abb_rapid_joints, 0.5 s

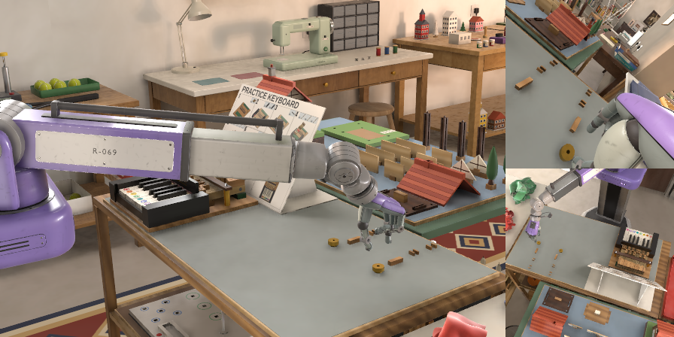R joints 26 83 174 24 -53 -41, 746 -253 85, 0 0 -100, 99 11 0, 20, tips 15 20 122, 15 74 123, 6 36 87, -9 32 79, -18 32 71. Torso joints 687. Base. Camera -86 -1384 714, 41 86 -31, 90 -44 -4
MoveAbsJ [25.5,82.9,174.4,23.5,-52.6,-40.8], vmax, fine, tool0;
g_MoveTo 19.8;
Set_thumb [15.1,20.5,121.7];
Set_index [15.1,74.3,122.9];
Set_middle [6.1,36.4,86.7];
Set_ring [-8.6,31.5,78.6];
Set_little [-18.0,32.4,70.5];
Set_torso [686.9];
Set_base [0.0,0.0,0.0];

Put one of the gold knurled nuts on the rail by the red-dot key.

MoveAbsJ [25.4,80.0,179.6,24.5,-49.9,-42.3], vmax, fine, tool0;
Set_thumb [15.2,20.4,121.7];
Set_index [14.9,74.2,122.8];
Set_middle [5.8,35.8,86.4];
Set_ring [-8.6,31.4,78.2];
Set_little [-17.5,32.7,71.0];
Set_base [-0.1,0.2,0.0];
